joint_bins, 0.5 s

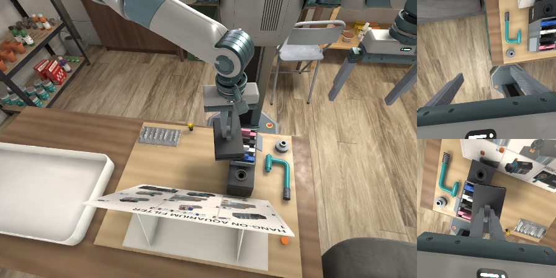R joints 114 20 -113 99 -69 73 60, 591 -60 184, 0 0 -100, 19 -98 0, 13. L joints 107 52 -84 116 -72 103 -114, 509 273 283, 0 0 -100, 0 -100 0, 128. Torso joints 716. Base. Camera 968 -35 696, -55 -13 -82, -16 99 -5

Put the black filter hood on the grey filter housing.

126 113 127 124 130 122 164 0 128 128 128 128 128 128 128 255 128 128 128 128
